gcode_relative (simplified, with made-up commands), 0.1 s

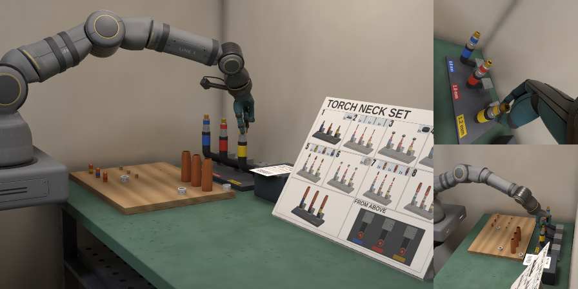R 683 4 158, -1 -3 -100, 86 50 -2, 6, tips 9 25 105, 14 50 106, 6 37 59. Base. Camera -169 -1265 396, 51 84 -18, 86 -52 1

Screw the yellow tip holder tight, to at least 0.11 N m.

G91 G1 X0.0 Y0.0 Z0.0 A0.0 B0.0 C0.0 S13.6
M100 (thumb) -0.7 -1.6 0.0
M100 (index) 0.1 1.6 0.0
